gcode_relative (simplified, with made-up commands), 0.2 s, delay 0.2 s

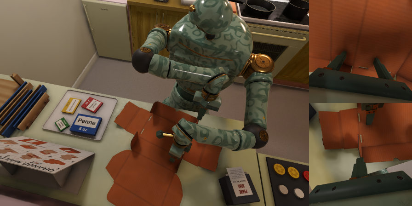R 417 106 77, 29 5 -95, 15 -99 -1, 0. L 596 73 14, 0 0 -100, -100 -3 0, 82. Base. Camera 852 74 711, -52 -25 -82, -48 88 4

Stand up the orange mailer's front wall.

T1 G91 G1 X12.5 Y-0.3 Z1.4 A0.9 B-4.3 C1.8 S0.0
T2 G91 G1 X0.0 Y0.0 Z0.0 A0.0 B0.0 C0.0 S82.2
